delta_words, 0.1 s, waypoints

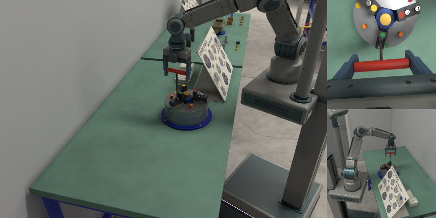R 37 592 1168, -1 100 -1, 87 0 -49, 95. Base. Camera 1679, -2 55 84, 100 4 0

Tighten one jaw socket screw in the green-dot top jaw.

R right 0 ccw 27 close 10 B500500500
